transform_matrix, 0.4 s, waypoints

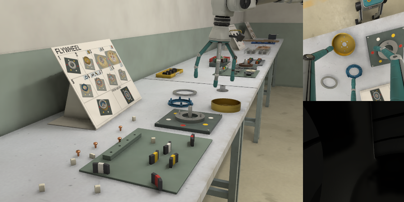R 471 -330 119, 8 0 -100, 70 71 5, 150, tips 0 -82 200, 71 41 200, -71 41 200. Base. Camera 208 857 356, 39 -88 -26, -91 -41 0
matrix: -0.712 0.698 0.078 0.471 0.700 0.714 -0.003 -0.330 -0.057 0.052 -0.997 0.119; gripper: 0.150; thumb: 0.000 -0.082 0.200; index: 0.071 0.041 0.200; middle: -0.071 0.041 0.200
base: 0.000 0.000 0.000

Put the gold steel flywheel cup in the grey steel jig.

matrix: -0.682 0.732 0.003 0.428 0.732 0.682 -0.004 -0.362 -0.005 -0.001 -1.000 0.082; thumb: 0.000 -0.082 0.199; index: 0.071 0.041 0.199; middle: -0.071 0.041 0.199
